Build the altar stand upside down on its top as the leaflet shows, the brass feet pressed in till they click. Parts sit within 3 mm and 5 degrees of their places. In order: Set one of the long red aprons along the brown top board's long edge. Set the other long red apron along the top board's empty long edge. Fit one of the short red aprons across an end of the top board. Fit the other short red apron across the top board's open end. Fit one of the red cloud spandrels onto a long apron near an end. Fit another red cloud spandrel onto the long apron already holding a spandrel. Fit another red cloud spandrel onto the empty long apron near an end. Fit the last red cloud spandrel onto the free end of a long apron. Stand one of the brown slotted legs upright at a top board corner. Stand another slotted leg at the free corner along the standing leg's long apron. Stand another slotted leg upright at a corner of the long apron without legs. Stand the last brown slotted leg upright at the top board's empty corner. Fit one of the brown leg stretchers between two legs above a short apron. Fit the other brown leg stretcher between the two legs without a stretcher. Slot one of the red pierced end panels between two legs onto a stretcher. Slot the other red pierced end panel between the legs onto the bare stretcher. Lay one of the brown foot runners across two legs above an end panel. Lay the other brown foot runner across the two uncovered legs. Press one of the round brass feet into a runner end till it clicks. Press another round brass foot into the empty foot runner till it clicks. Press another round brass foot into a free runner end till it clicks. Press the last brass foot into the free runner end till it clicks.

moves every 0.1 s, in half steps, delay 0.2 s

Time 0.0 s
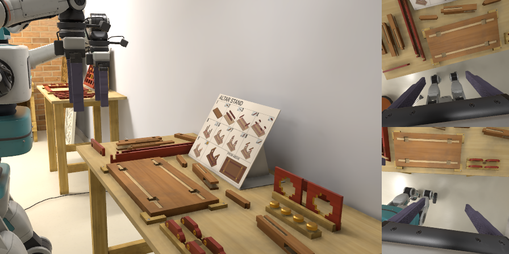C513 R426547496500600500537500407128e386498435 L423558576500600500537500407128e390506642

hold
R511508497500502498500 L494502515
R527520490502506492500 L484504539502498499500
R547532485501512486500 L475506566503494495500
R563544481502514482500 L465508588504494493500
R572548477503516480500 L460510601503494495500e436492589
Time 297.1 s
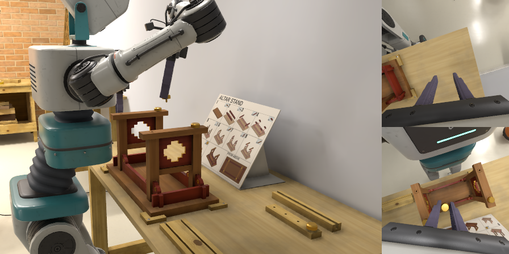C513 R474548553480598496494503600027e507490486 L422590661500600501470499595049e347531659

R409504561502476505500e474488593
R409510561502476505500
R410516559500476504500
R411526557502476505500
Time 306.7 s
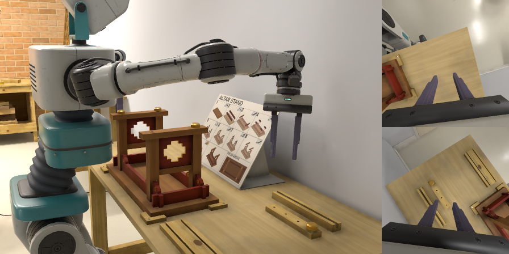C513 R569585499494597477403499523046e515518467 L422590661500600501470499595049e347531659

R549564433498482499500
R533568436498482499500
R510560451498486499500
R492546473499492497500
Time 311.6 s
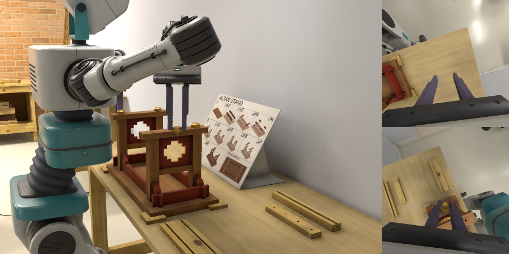C513 R486562506500597474400502506027e503500450 L422590661500600501470499595049e347531659

R441494519
R468500510
R488500505
hold
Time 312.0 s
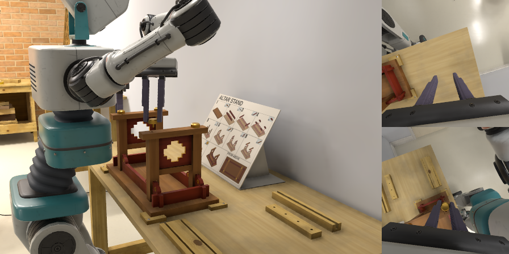C513 R473560510499597474400501506027e503493458 L422590661500600501470499595049e347531659

hold
hold
R500500500
R500504504
R501510516
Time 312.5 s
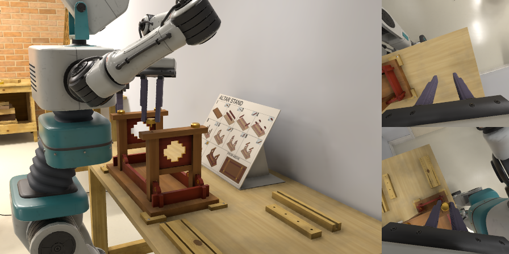C513 R473560510498597474400500507027e503493458 L422590661500600501470499595049e347531659

R501514523
R501514523
R500512518
R500510509
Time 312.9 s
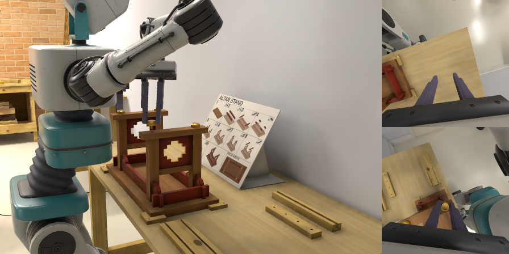C513 R473562514498596474400500507027e505493463 L422590661500600501470499595049e347531659

R500508500
R501506498
hold
hold
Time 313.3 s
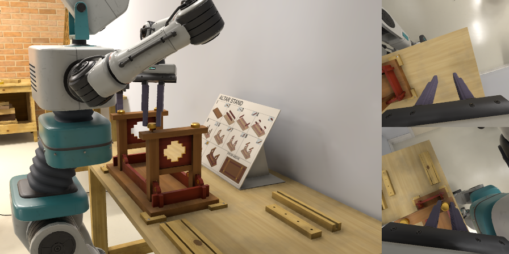C513 R473564515498597474400500507027e506493464 L422590661500600501470499595049e347531659

R501500503
R499500502
R497500501
R496500498
R499500497
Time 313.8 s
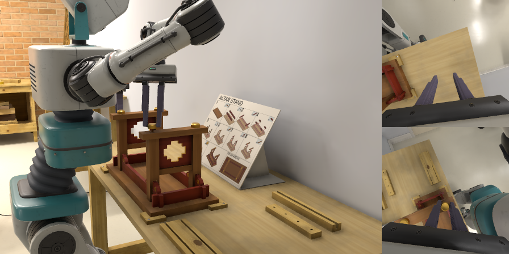C513 R473564515498597474400500507027e506493465 L422590661500600501470499595049e347531659

hold
R503502499
R502504501
R499506502
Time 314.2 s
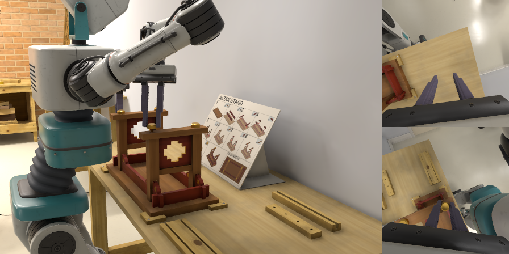C513 R473565515498597474400500507027e506494464 L422590661500600501470499595049e347531659

R500506500
R500506500
hold
R500500500
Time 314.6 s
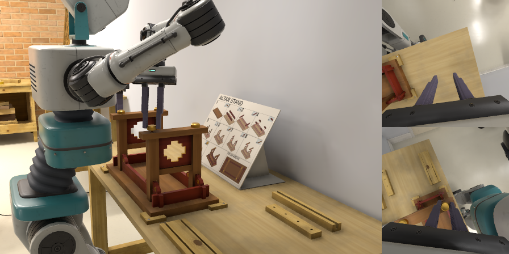C513 R473566515498597474400500507027e506494465 L422590661500600501470499595049e347531659

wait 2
R500506500
R500512500
R500514500
R500518500
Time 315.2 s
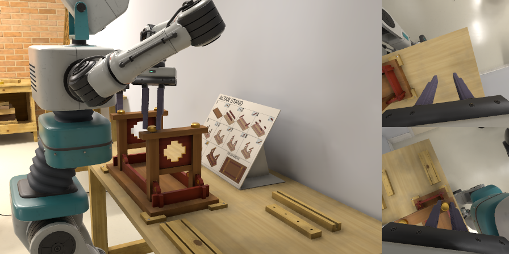C513 R473567515498597474400500507027e507494465 L422590661500600501470499595049e347531659

R500522500500500500500
R501524498
R501524498
R501522498
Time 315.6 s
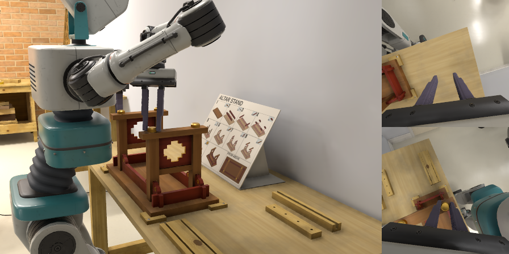C513 R473567515499597474400500507027e507494465 L421590661500600501470499595049e347531659

R501516498e498500499
R501508498
R501502498
R501496498
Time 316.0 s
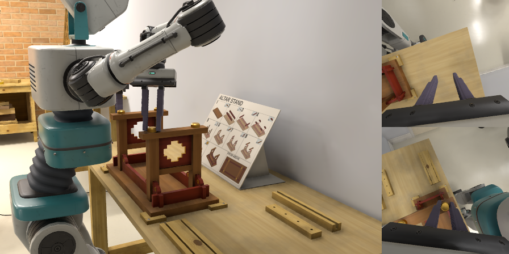C513 R473567515498597474400500507027e506494465 L421590661500600501470499595049e347531659

R500494500
R500492500
hold
hold
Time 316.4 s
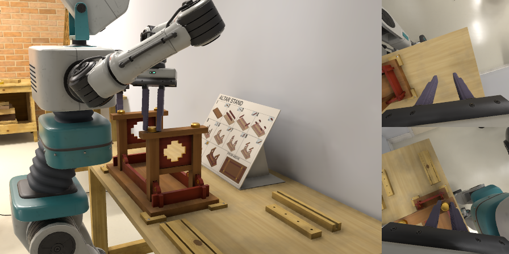C513 R473567515498597474400500507027e506494465 L422590661500600501470499595049e347531659

hold
R498500499
R498504499
R500504500
R500504500500500500514
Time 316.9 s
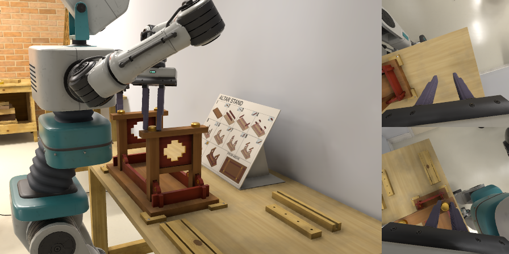C513 R473567515498597474400500507027e506494464 L422590661500600501470499595049e347531659

hold
hold
hold
hold
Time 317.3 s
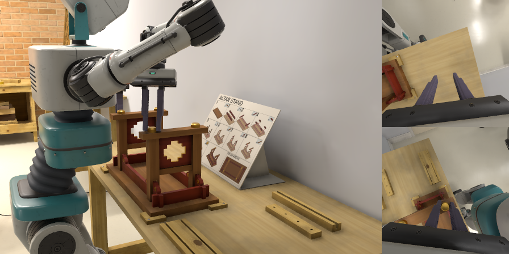C513 R473567515498597475400500507027e506494464 L422590661500600501470499595049e347531659

hold
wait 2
R502476505
R508454506500502500500
R533456484505504498500
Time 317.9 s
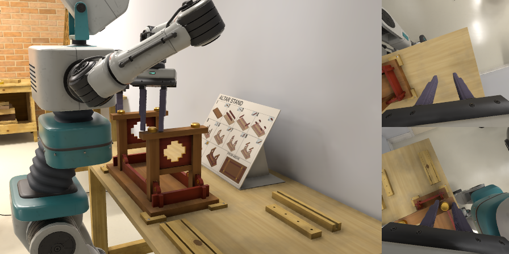C513 R473567515498597474400500507041e506493465 L422590661500600501470499595049e347531659

R561472453508504497500
R575494435510504498500
R575514431510506498540e467568395
R574526432508506497540e461570403
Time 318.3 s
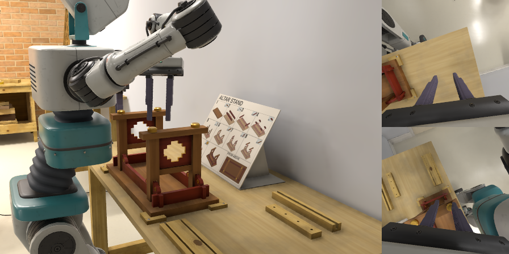C513 R483559509498598479400500509041e502501448 L422590661500600500470499595049e347531659

R572532432509506496540e454572415
R572538432509506496540
R570544435508504497540
R566550438508504497537
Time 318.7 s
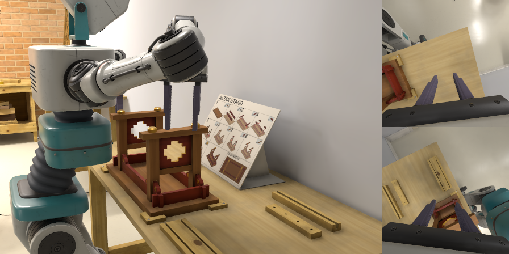C513 R499564494498599488401500515083e492517428 L422590661500600500470500595049e347531659

R566558439508506497500
R558568445509506496500
R548576455509504496500
R533568472506504497500
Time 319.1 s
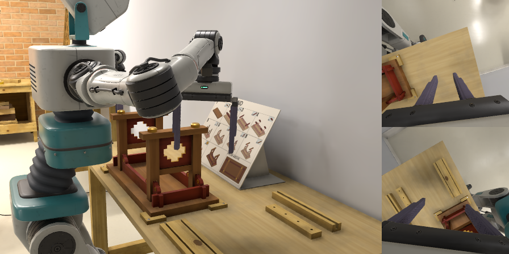C513 R513576481498600495402499519128e481529418 L422590661500600500470500595049e347531659

R518554487504504497500
R507530495
R501510498
hold
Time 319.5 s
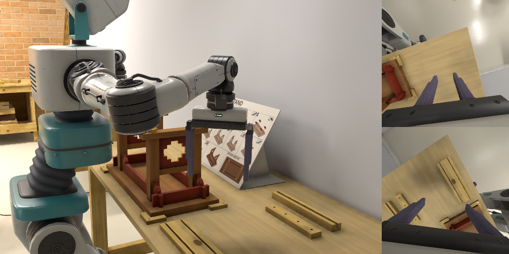C513 R519589475500600500402500522128e475533415 L422590661500600500470499595049e347531659

hold
hold
hold
hold
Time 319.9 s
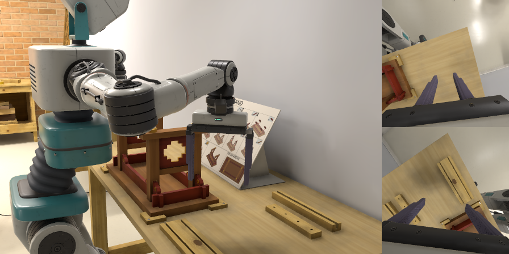C513 R519590475500600500402500522128e475533415 L422590661500600501470499595049e347531659

hold
hold
hold
hold
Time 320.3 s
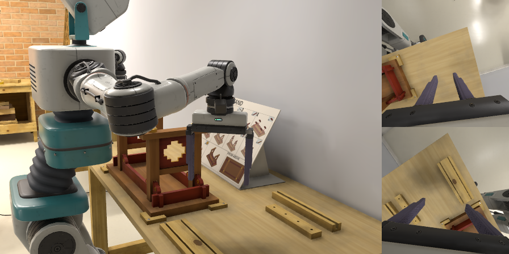C513 R519590475500600500402500522128e475533415 L422590661500600501470499595049e347531659

hold
hold
hold
hold
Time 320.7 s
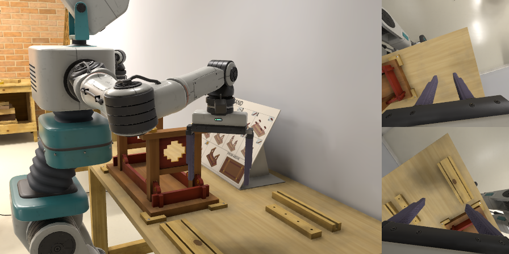C513 R519590475500600500402500522128e475533415 L422590661500600501470499595049e347531659

done
